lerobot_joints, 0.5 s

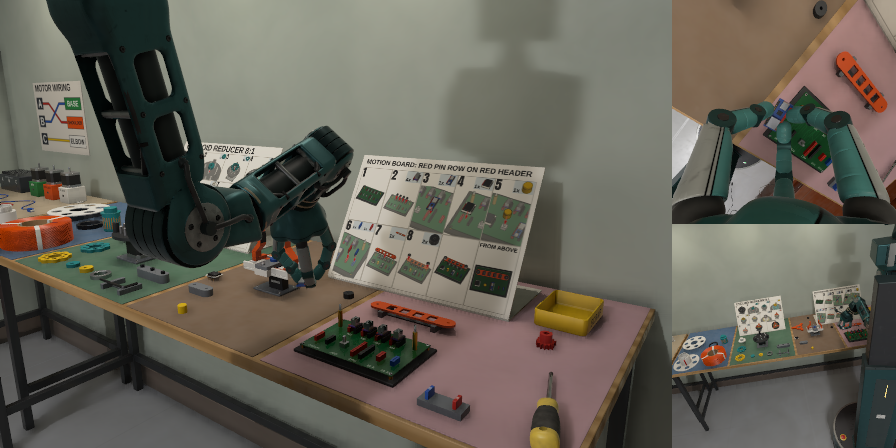R joints -15 6 103 43 -98 82, 429 176 105, 27 13 -95, 45 -90 0, 15, tips 0 -23 153, 11 6 149, -11 6 149. Torso joints 780. Base. Camera -70 -545 414, 59 77 -24, 79 -61 -2
{"j1.pos": -14.5, "j2.pos": 5.6, "j3.pos": 102.6, "j4.pos": 43.0, "j5.pos": -97.8, "j6.pos": 81.7, "grip.pos": 10, "thumb_x.pos": 0.0, "thumb_y.pos": -22.7, "thumb_z.pos": 153.0, "index_x.pos": 10.6, "index_y.pos": 6.1, "index_z.pos": 148.6, "middle_x.pos": -10.6, "middle_y.pos": 6.1, "middle_z.pos": 149.1, "t1.pos": 780.1, "forward.pos": 0.0, "left.pos": 0.0, "turn_left.pos": 0.0}

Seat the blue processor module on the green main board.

{"j1.pos": -13.4, "j2.pos": 4.8, "j3.pos": 103.7, "j4.pos": 43.2, "j5.pos": -98.7, "j6.pos": 78.7, "grip.pos": 0, "thumb_x.pos": 0.0, "thumb_y.pos": -7.5, "thumb_z.pos": 146.4, "index_x.pos": 2.6, "index_y.pos": 1.1, "index_z.pos": 144.4, "middle_x.pos": -2.3, "middle_y.pos": 1.1, "middle_z.pos": 144.6, "t1.pos": 780.2, "forward.pos": 0.0, "left.pos": 0.0, "turn_left.pos": 0.0}
